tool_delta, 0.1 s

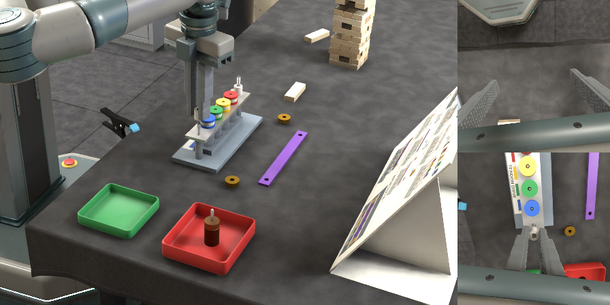R -40 723 1264, 0 100 1, 78 0 -63, 17. L 26 692 1731, 0 100 0, 34 0 94, 128. Camera 843, 1 54 84, 100 -2 0

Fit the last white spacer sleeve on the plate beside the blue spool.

R500500500500500501483 L500500500500500500500
